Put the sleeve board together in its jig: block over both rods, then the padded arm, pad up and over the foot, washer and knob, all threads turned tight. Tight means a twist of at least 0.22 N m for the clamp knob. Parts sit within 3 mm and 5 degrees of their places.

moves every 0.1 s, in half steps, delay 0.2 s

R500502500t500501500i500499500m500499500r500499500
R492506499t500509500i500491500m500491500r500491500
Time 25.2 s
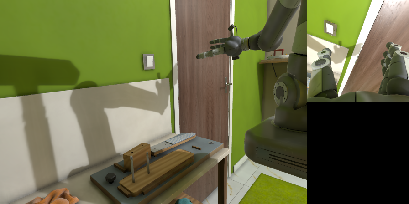C510 R573481500424507565561471574152t500408676i530590678m500590678r470590678e611428370

R479514499t500512500i500488500m500488500r500488500
R459528496499494497500t500511499i500489499m500489499r500489499
R443540492495488496500t500508499i500490499m500490499r500490499
R433550485492480493500t500507500i500489500m500489500r500489500
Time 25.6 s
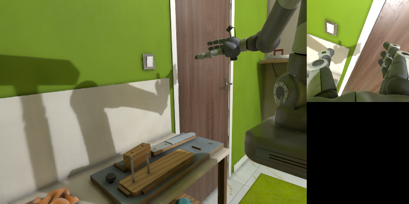C510 R569484499423508564559471575136t500419676i530578678m500578678r470578678e611428372

R430554477489472490500t500506500i500488500m500488500r500488500
R431554473490468488500t500507500i500488500m500488500r500488500
R434554472490466488500t500507499i500488500m500488500r500488500
R435554468488464487500t500508499i500488500m500488500r500488500
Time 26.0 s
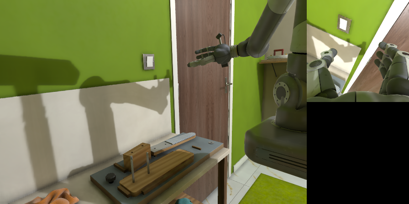C510 R553495495414517547542473587114t500427676i530564678m500564678r470564678e612427381

R437554469490466486500t500509499i500495500m500495500r500495500
R438554465491466484500t500510500i500495500m500495500r500495500
R439554463493466485500t500511500i500496500m500496500r500496500
R439554463493466485500t500511500i500496500m500496500r500496500
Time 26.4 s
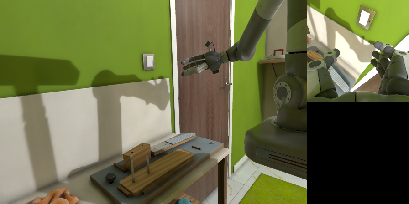C510 R539507487407530522515478596095t500436676i530554678m500554678r470554678e610428393

R439554461493466483500t500502500
R440554459495466483500t500509500i500493500m500493500r500493500
R439554457497466484500t500504500i500499500m500499500r500499500
R442556456497466484500t500509500i500496500m500496500r500496500
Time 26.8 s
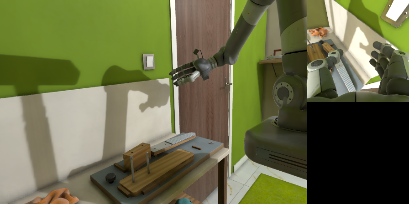C510 R525518478409542496487482597082t500444676i530550678m500550678r470550678e607430406

R443556456498466482500t500501500i500502500m500502500r500502500
R444554454498466482500t500499500i500502500m500502500r500502500
R445554453500466483500
R444556450502468484500
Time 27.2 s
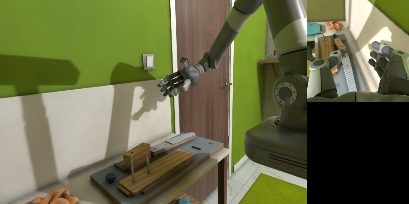C510 R511532466421553469457488589077t500449676i530549678m500549678r470549678e601433417

R445556451502468482500i500501500m500501500r500501500
R446554449502466482500
R446556449504466484500
R449556446505468485500
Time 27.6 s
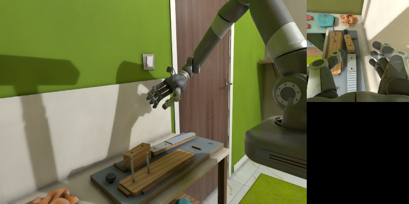C510 R500544455439563452434494575078t500448676i530550678m500550678r470550678e591439427

R450556444505468485500
R454554445507474487500
R459554447505482491500
R469546451504488495500
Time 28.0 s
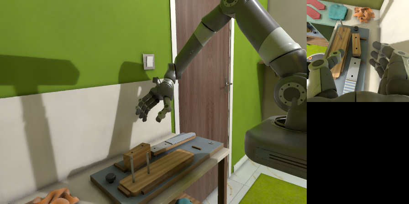C510 R490555444456570443420499560078t500448676i530550678m500550678r470550678e579446432

R476540460
R482530472
R492522482500500500500
R495514490
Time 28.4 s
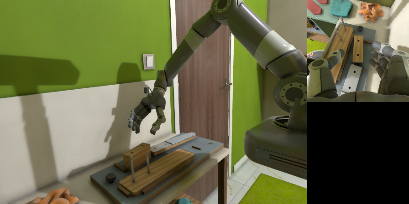C510 R485564435461572442417500556078t500448676i530550678m500550678r470550678e572450433

R498508495
R499504497
hold
hold
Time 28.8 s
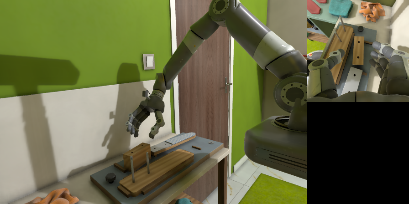C510 R484565434461572442417500555078t500448676i530550678m500550678r470550678e571450434

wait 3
R502504501
hold
hold
R498504499t500501500i500499500m500499500r500499500
R495512496t500509500i500491500m500491500r500491500
R492524493t500503500i500498500m500498500r500498500
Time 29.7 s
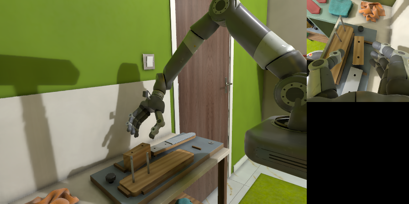C510 R484566434461572442417500556078t500448676i530550678m500550678r470550678e571450434

R488544487t500511499i500495500m500495500r500495500
R483562483t500505500i500495500m500495500r500495500
R483572481t500505500i500495500m500495500r500495500
R486570480t500501500i500499500m500499500r500499500
